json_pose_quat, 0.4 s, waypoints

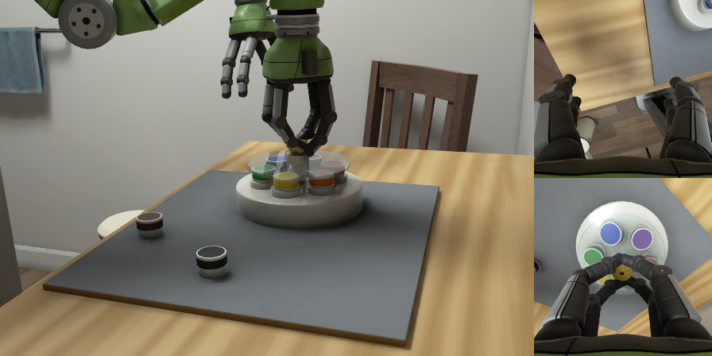R 542 79 104, 0 1 -100, 80 60 0, 0, tips 19 -5 145, 18 2 144, -18 8 147, -18 -1 144. L 396 319 142, 11 -12 -99, -28 -96 9, 126, tips 18 74 147, 18 -74 147, -18 -74 147, -18 74 147. Base. Camera 771 -701 311, -32 90 -30, 94 33 -3
{"right": {"position": [0.542, 0.079, 0.104], "rotation": [0.002, -0.448, -0.894, -0.002], "gripper": 0.000, "thumb": [0.019, -0.005, 0.145], "index": [0.018, 0.002, 0.144], "middle": [-0.018, 0.008, 0.147], "ring": [-0.018, -0.001, 0.144]}, "left": {"position": [0.396, 0.319, 0.142], "rotation": [0.053, 0.987, -0.137, 0.061], "gripper": 0.126, "thumb": [0.018, 0.074, 0.147], "index": [0.018, -0.074, 0.147], "middle": [-0.018, -0.074, 0.147], "ring": [-0.018, 0.074, 0.147]}, "base": [0.000, 0.000, 0.000]}

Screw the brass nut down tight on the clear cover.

{"right": {"position": [0.540, 0.078, 0.102], "rotation": [0.001, -0.669, -0.743, -0.001], "thumb": [0.018, 0.006, 0.139], "index": [0.018, -0.011, 0.136], "middle": [-0.018, -0.014, 0.135], "ring": [-0.018, 0.012, 0.136]}, "left": {"position": [0.395, 0.319, 0.141]}}
